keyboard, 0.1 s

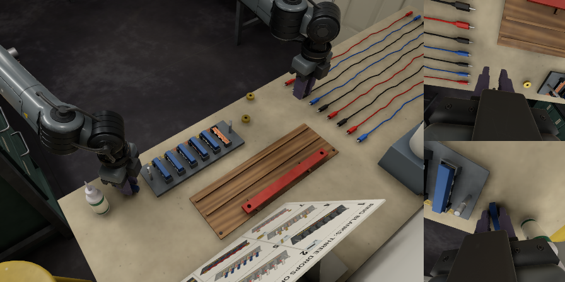R -209 691 385, 0 100 0, -26 0 -97, 22. L 248 605 630, 0 100 0, -80 0 -60, 22. Base. Camera 710, 0 80 60, 100 0 0

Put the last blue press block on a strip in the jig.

R> f1
